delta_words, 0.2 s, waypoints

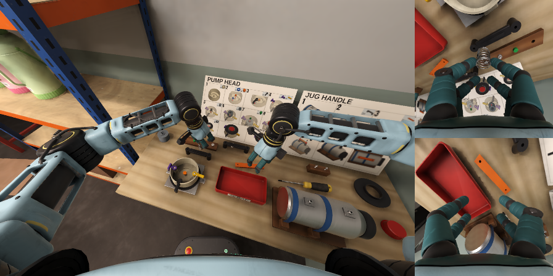R 200 473 268, -1 100 -1, 78 1 63, 50, tips 19 -33 131, 19 33 131, -19 33 131, -19 -33 131. L -16 470 373, 19 96 19, -69 -1 72, 20, tips 19 17 131, 19 -19 132, -19 -14 130, -19 14 129. Base. Camera 598, 0 77 63, 100 0 0

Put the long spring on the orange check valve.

R right 0 tipaway 0 open 1t500500499i500500500m500501500r500500500 L left 45 down 2 near 60 tipnear 1 close 15t500496499i500507498m500500500r500500500 B500500500
